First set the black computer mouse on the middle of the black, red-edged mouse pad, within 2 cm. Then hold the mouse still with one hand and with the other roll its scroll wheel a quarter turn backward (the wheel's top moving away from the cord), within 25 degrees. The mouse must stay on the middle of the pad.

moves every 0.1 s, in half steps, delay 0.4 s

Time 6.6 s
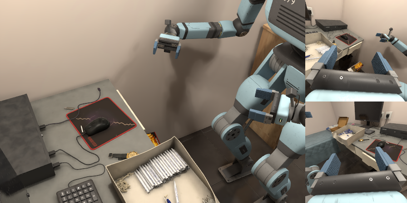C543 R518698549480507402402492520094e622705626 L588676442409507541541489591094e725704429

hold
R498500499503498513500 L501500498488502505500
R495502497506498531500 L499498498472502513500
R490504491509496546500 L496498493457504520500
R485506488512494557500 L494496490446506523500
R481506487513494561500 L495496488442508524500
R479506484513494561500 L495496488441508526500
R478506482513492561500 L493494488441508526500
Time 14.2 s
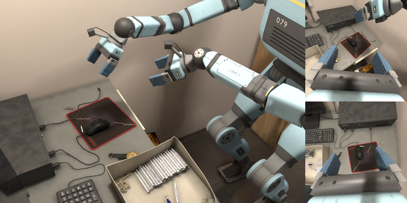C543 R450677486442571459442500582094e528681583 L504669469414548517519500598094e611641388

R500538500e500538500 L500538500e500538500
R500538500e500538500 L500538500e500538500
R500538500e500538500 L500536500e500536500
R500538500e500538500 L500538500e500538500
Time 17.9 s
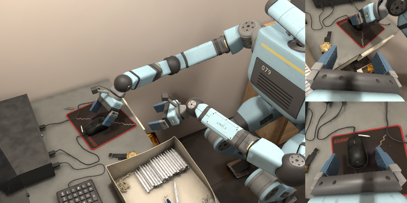C543 R446741481444571457439500579094e528737578 L504724469414548517519500598094e611696388

R501504498
hold
R500500500500500500460
R500500500500500500460
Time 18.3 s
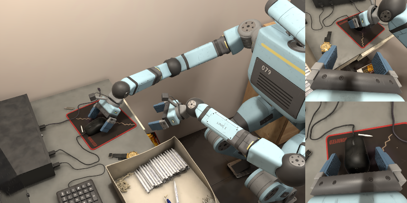C543 R444746480444571457439500579094e529738576 L504724469414548517519500598094e611696388

R500500500500500500460
R500500500500500500460
R500500500500500500490
R500500500500500500490
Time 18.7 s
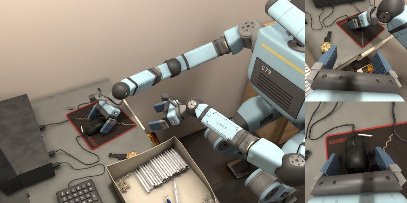C543 R444747480444571457439500579073e529738576 L504724469414548517519500598094e611696388

R500500500500500500490
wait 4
R503488505501510498500
R505478512501522496500
R507478519503538495500
R507486520503550495500
R509492521503556497500
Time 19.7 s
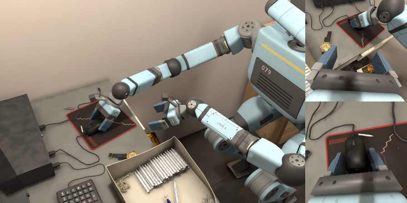C543 R444746480443571459441500581065e529738576 L504724469414548517519500598094e611696388

R510498523502558501500
R508504523501554502500
R509508521501550504500
R507510519500544506500e507510473
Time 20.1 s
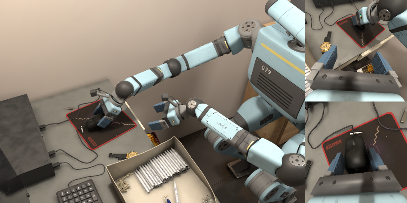C543 R446742484436574481472500596065e529737573 L504724469414548517519500598094e611696388

R507510512500534506500
R504514509501520502500
R502516507
R503512503
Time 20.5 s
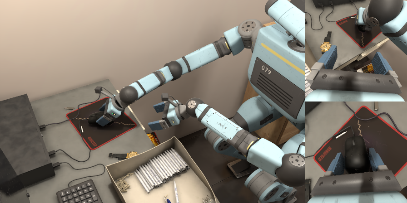C543 R448744489431572506510500600065e530739568 L504724469414548517519500598094e611696388

hold
hold
hold
R500502500500500500529
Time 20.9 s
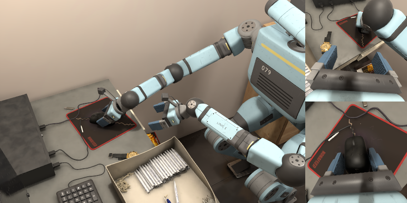C543 R448747490431571513518500598065e531740567 L504724469414548517519500598094e611696388

hold
hold
hold
R499484502
R499458504
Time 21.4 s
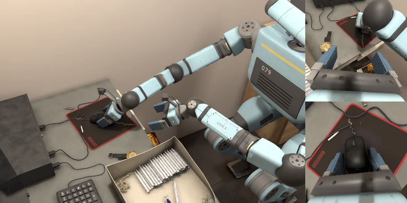C543 R449747490431571513518500598090e531740567 L504724469414548517519500598094e611696388

R500438508491498495500 L498500501
R502434515475494485500 L495500503
R503444521461490475500 L474504512
R504458524451488468500 L439510525
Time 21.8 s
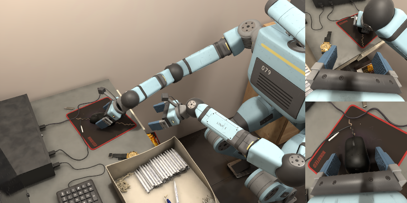C543 R448743491431571513518500598094e530739567 L504724469414548517519500598094e611696388

R505472526448486463500 L415514538
R502482530449486459500 L411514538
R504486532451486458460 L412514536
R503494534454486457460e509518506 L412514536
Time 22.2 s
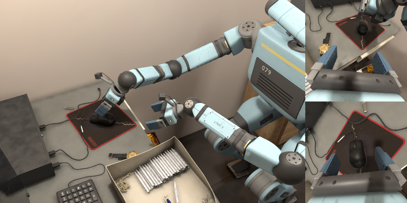C543 R449730495444582488514524596094e529738572 L497725472414548517519500598094e607696393

R500500537456488455460e508514500 L415518538
R499506535460488456460e505508497 L418524536
R496506530467488462460 L430524531
R496508522477492471460 L446522523
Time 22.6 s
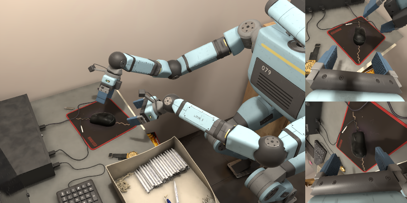C543 R450727502474583451517554582091e531742576 L478728481414548517519500598094e595697411

R498504514486496482470 L467516514
hold
L498502499
hold
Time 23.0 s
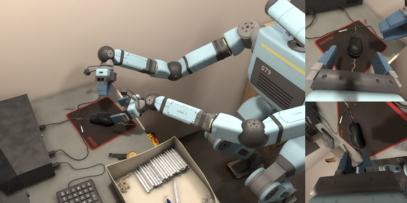C543 R450729509501571430528567568011e531743575 L462733487414548517519500598094e588699430

hold
R484510483 L493504502
R470520465500498500500 L489510503500498500500
R462524455 L484522504
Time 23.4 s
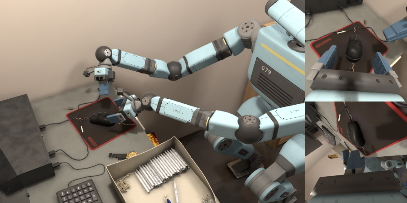C543 R450729509504569428530568567000e531743575 L461734488414547517519500598094e588700433

R460524454 L481532503500498500500
R466524458500500500500 L481536503
R472524466 L483536502
R478520473 L487532503
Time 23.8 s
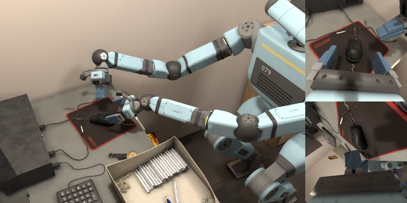C543 R444732503505569428529568567000e529737570 L458736489413548516518500598094e587702437

R484516481 L489524501
R492508490 L494514500
hold
hold
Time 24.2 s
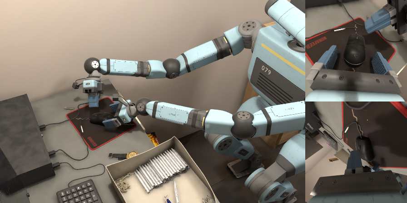C543 R438737496505569428529568567000e526729563 L455744489413547516518500598094e586706445

L502500501500500500460
L500500500500500500460
L500500500500500500460
R500500500500498500500 L500500500500500500460
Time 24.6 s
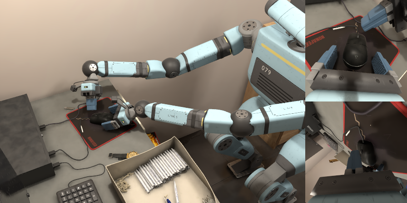C543 R437738494505569428529568567000e526728562 L454746489413547515517500598094e586707448

L500500500500500500460
L500500500500500500490
L500500500500500500490
L500500500500500500490
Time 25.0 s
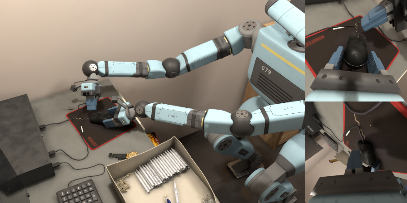C543 R437738494505569428529568567000e526728562 L454746489413547515518500598064e586707447

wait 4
R500506492500502500500
R500510484
R502516484500502500500
R503518490
R503518495
R503512497500502500500
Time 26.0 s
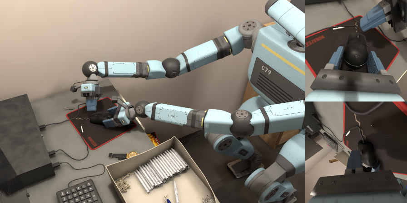C543 R437739492505569428529568567000e526728561 L454746489413547515517500598064e586707447

R502508499
hold
R501504498
hold
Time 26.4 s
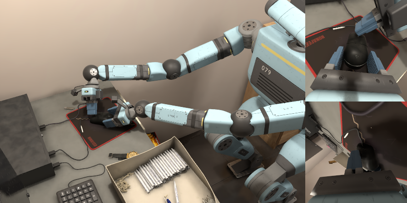C543 R437742491504569428530568567000e527730560 L454746489413547515517500598064e586707447

hold
R503504497
R507502496
R509502496
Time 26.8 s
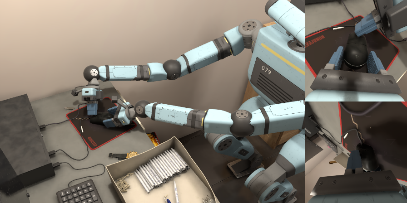C543 R437742491503569428530568566000e527730560 L454746489413547515517500598064e586708448

R511502497
R512502495
R512502495
R510502494
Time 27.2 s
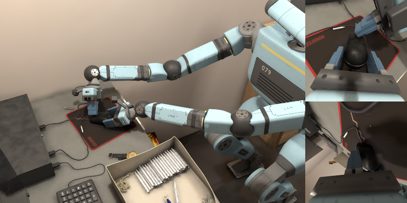C543 R439742491503569428530568567000e528731561 L454746489413547515517500598064e586708448

R507502496
hold
R503504497
hold
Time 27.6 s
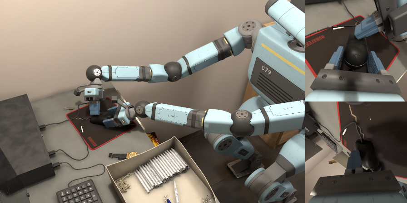C543 R441742490503569428530568567000e529734561 L454746489413547515517500599064e586707448

hold
R501496498
R498488499 L500500500500500500530
R495476503
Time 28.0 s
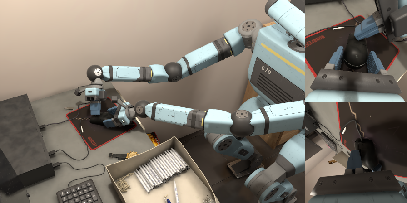C543 R441741490503569428530568567000e529735562 L454746489413547515517500599064e586707447

R494466509 L500500500
R497462518
R503460526
R507458537
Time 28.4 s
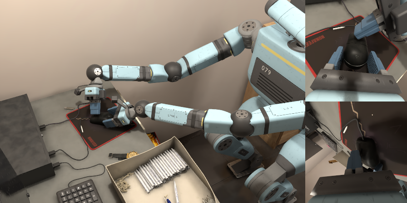C543 R441739490503569428530568567000e528733561 L454746489413548515517500599087e586707447

R507458545 L500498500
R508464548 L504486499
R509470544 L513472497
R506478531 L524454494
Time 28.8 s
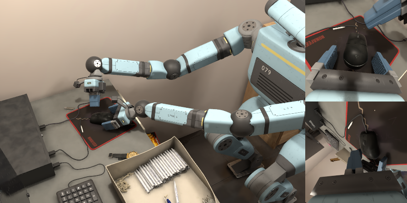C543 R441730496503569428530568567000e527732565 L454746489413547515517500599094e586707448

R503486521 L535444493
L544442491
R501500502 L546448491
L535460493
